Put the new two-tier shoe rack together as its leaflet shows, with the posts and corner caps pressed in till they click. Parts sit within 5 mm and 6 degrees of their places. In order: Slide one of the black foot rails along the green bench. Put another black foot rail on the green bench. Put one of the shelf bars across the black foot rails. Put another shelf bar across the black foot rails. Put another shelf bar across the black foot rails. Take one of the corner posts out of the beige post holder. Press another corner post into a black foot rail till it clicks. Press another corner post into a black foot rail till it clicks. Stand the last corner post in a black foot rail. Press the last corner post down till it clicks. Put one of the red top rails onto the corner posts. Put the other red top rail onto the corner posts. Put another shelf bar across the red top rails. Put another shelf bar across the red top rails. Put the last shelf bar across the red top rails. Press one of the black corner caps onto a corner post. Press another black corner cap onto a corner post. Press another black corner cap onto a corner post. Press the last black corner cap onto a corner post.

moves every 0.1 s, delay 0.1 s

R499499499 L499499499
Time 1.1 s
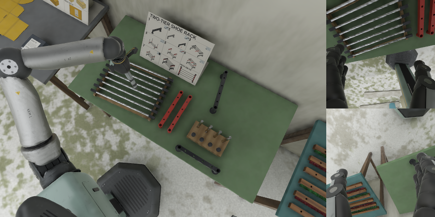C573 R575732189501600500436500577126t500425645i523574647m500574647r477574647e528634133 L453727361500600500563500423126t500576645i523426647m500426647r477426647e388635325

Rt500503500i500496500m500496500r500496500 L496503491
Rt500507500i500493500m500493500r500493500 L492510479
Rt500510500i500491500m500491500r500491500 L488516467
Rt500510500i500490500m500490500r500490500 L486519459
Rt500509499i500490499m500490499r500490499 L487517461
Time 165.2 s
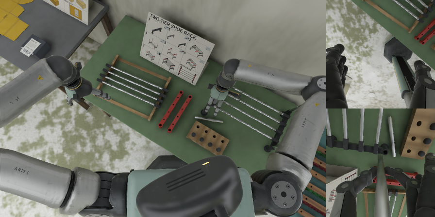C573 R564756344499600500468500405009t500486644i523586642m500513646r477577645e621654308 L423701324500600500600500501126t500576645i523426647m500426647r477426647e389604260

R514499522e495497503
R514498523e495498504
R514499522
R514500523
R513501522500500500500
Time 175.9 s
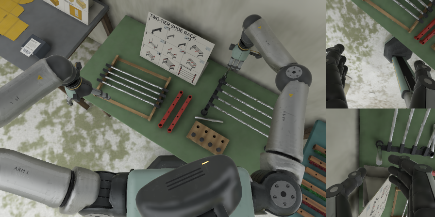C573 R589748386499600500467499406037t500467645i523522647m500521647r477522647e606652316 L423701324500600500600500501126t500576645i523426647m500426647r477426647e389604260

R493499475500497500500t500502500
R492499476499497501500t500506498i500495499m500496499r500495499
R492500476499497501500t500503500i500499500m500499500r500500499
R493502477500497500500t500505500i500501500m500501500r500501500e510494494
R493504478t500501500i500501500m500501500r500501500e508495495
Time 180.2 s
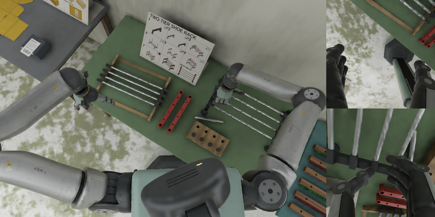C573 R576780349500600501480501402022t500479645i523519647m500519647r477519647e624673306 L423719324500600500600500501126t500576645i523426647m500426647r477426647e389621261

R486502454503501500500e507503494
R487504457503501500500e504504496
R490510466503500500500e502507498
R493517477
R496524487501500500500
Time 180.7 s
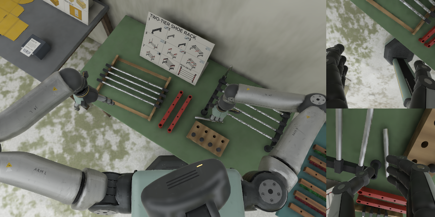C573 R568783327501600507480507402022t500479645i523519647m500519647r477519647e629677302 L423719323500600500600500501126t500576645i523426647m500426647r477426647e389621261

R499528493
R500526497
R501520499
R501512499
hold
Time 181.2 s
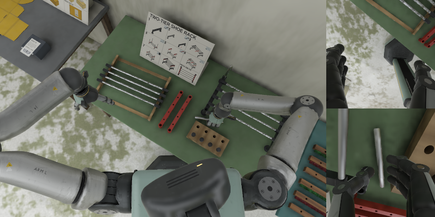C573 R567796324501600508480508402022t500479645i523519647m500519647r477519647e627684303 L423719324500600500600500501126t500576645i523426647m500426647r477426647e389621261

hold
hold
R501500499
R501503500
R501505500
R500505499
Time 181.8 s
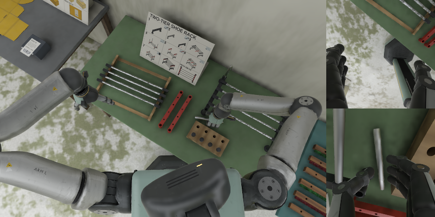C573 R568797324501600508480508402022t500479645i523519647m500519647r477519647e627685303 L423719324500600500600500501126t500576645i523426647m500426647r477426647e389621261

R500504499
R500504500
R500505500
R500505499
R501505499
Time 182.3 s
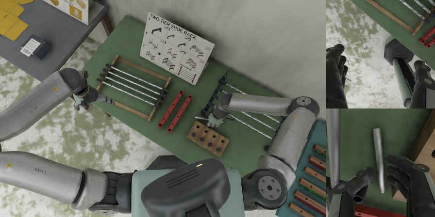C573 R567800325501600508479508402022t500479645i523519647m500519647r477519647e626686303 L423719324500600500600500501126t500576645i523426647m500426647r477426647e389621261

R501505500
R501505500
R500505500
R500505500
R501505500
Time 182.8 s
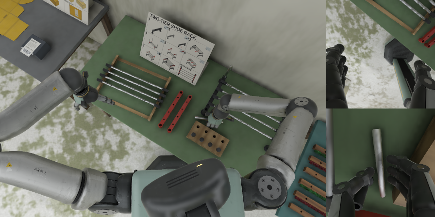C573 R568803325501600508480508402022t500479645i523519647m500519647r477519647e625688303 L423719324500600500600500501126t500576645i523426647m500426647r477426647e389621261

R501504500
R501504500
R501505500
R500505500
R500503500
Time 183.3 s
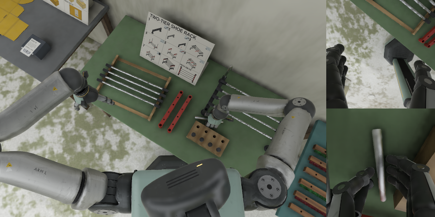C573 R568807326501600508480508402022t500479645i523519647m500519647r477519647e624690303 L423719324500600500600500501126t500576645i523426647m500426647r477426647e389621261

hold
hold
Rt500503500i500496500m500496500r500496500
Rt500505500i500495500m500494500r500495500
Ri500494500r500494500
Rt500505500i500494500m500494500r500494500
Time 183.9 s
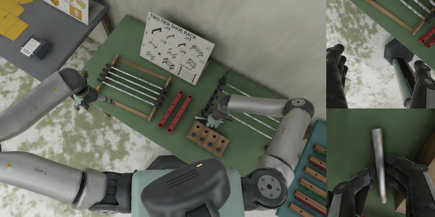C573 R568807326501600508479508402018t500481645i523517647m500516647r477517647e624691303 L423719324500600500600500501126t500576645i523426647m500426647r477426647e389621261

Rt500505500i500494500m500494500r500494500
Rt500501500i500499500m500499500r500499500
Rt500507497i500497498m500497498r500497498
Rt500514494i500494497m500494497r500494497
Rt500518491i500491496m500491496r500491496
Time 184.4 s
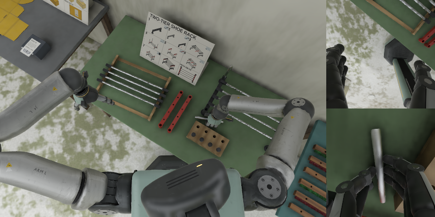C573 R568807326501600508479508402012t500483645i523513647m500513647r477513647e624691303 L423719324500600500600500501126t500576645i523426647m500426647r477426647e389621261

Rt500517492r500492497
Ri500491497r500491497
Rm500491497
hold
hold
